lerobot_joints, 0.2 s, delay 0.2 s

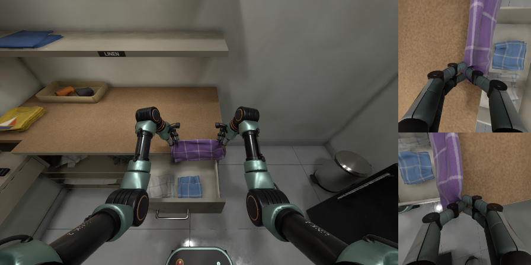R joints 31 -7 78 11 -93 8, 630 -113 858, 25 31 -92, 97 -9 24, 0, tips 0 -8 145, 12 3 146, -12 3 146. L joints 31 -6 78 13 -93 7, 629 125 857, 25 -31 -92, -97 -9 -24, 0, tips 0 11 147, 12 -4 148, -12 -4 147. Torso joints 705. Base. Head 0 48. Camera 133 0 1465, 67 0 -74, 0 -100 0
{"right_j1.pos": 31.0, "right_j2.pos": -7.3, "right_j3.pos": 78.3, "right_j4.pos": 11.1, "right_j5.pos": -93.1, "right_j6.pos": 7.9, "right_grip.pos": 0, "right_thumb_x.pos": 0.0, "right_thumb_y.pos": -7.8, "right_thumb_z.pos": 145.0, "right_index_x.pos": 11.5, "right_index_y.pos": 3.2, "right_index_z.pos": 146.1, "right_middle_x.pos": -11.5, "right_middle_y.pos": 2.5, "right_middle_z.pos": 145.8, "left_j1.pos": 30.9, "left_j2.pos": -5.5, "left_j3.pos": 78.4, "left_j4.pos": 12.7, "left_j5.pos": -93.3, "left_j6.pos": 7.4, "left_grip.pos": 0, "left_thumb_x.pos": 0.0, "left_thumb_y.pos": 10.7, "left_thumb_z.pos": 146.8, "left_index_x.pos": 11.5, "left_index_y.pos": -4.0, "left_index_z.pos": 148.0, "left_middle_x.pos": -11.5, "left_middle_y.pos": -4.2, "left_middle_z.pos": 146.7, "t1.pos": 705.5, "forward.pos": 0.0, "left.pos": 0.0, "turn_left.pos": 0.0, "pan.pos": 0.0, "tilt.pos": 48.0}

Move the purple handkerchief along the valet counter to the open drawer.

{"right_j1.pos": 35.2, "right_j2.pos": -7.1, "right_j3.pos": 69.9, "right_j4.pos": 10.5, "right_j5.pos": -91.6, "right_j6.pos": 7.0, "right_grip.pos": 0, "right_thumb_x.pos": 0.0, "right_thumb_y.pos": 16.6, "right_thumb_z.pos": 130.2, "right_index_x.pos": 11.5, "right_index_y.pos": -14.5, "right_index_z.pos": 136.4, "right_middle_x.pos": -11.5, "right_middle_y.pos": -15.7, "right_middle_z.pos": 135.5, "left_j1.pos": 35.2, "left_j2.pos": -5.6, "left_j3.pos": 70.0, "left_j4.pos": 11.6, "left_j5.pos": -91.9, "left_j6.pos": 6.1, "left_grip.pos": 0, "left_thumb_x.pos": 0.0, "left_thumb_y.pos": -5.3, "left_thumb_z.pos": 139.8, "left_index_x.pos": 11.5, "left_index_y.pos": 9.5, "left_index_z.pos": 141.5, "left_middle_x.pos": -11.5, "left_middle_y.pos": 5.8, "left_middle_z.pos": 141.9, "t1.pos": 705.5, "forward.pos": 0.0, "left.pos": 0.0, "turn_left.pos": 0.0, "pan.pos": 0.0, "tilt.pos": 48.0}
